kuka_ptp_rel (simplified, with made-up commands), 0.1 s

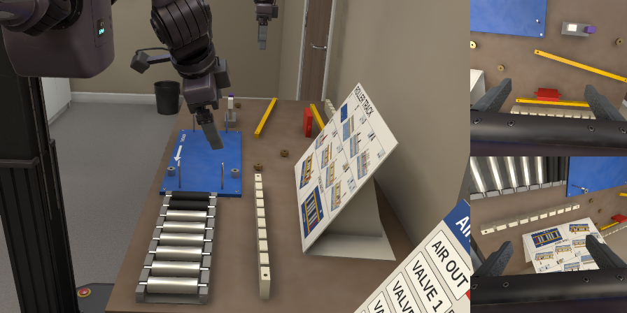R joints 33 101 -25 112 -69 33 117, 423 -364 298, 24 46 -86, -5 89 46, 110. L joints 137 41 -145 85 -73 35 123, 535 353 299, 0 0 -100, 0 100 0, 110. Torso joints 829. Base. Camera 455 -1131 573, 0 91 -42, 100 1 3

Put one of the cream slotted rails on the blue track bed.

R: PTP_REL {A1 2.66, A2 -2.78, A3 -3.68, A4 -0.98, A5 0.21, A6 -0.23, A7 -3.35}
